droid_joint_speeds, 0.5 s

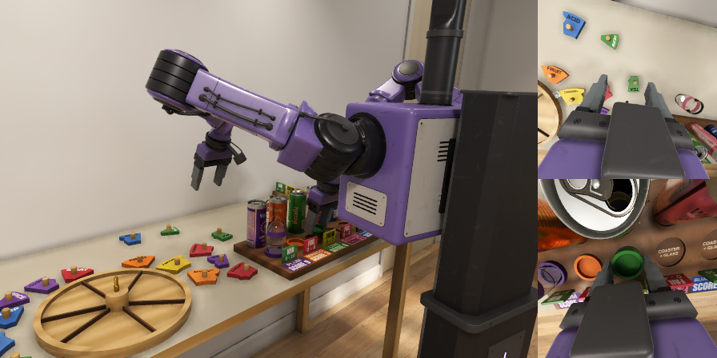R joints 120 3 52 117 -78 -54 110, 378 26 58, 23 6 -97, 25 -97 0, 54. L joints 134 56 41 111 67 73 -135, 547 301 176, 36 9 -93, 26 -97 0, 68. Torso joints 679. Base. Camera -474 677 466, 84 -48 -25, -49 -87 4

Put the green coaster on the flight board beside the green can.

[-0.01, -0.01, -0.01, -0.01, -0.01, 0.01, 0.00, 0.48, 0.00, 0.00, 0.00, 0.00, 0.00, 0.00, 0.00, 0.28, 0.000, 0.000, 0.000, 0.000]
